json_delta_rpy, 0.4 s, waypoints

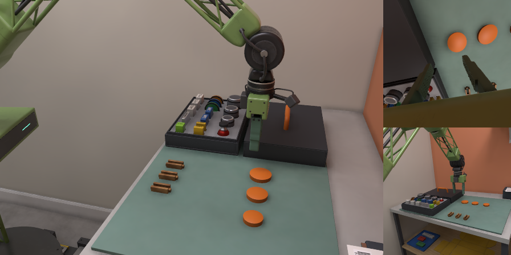R 949 -107 914, -1 1 -100, -21 -98 -1, 67. Base. Camera 834 -883 1332, -6 90 -44, 100 6 -1

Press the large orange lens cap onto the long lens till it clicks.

{"arm": {"position": {"x": 14.4, "y": -37.8, "z": -47.0}, "rotation": {"roll": -0.3, "pitch": -0.3, "yaw": -0.1}}, "base": {"forward": 0.0, "left": -0.2, "turn_left": 0.0}}
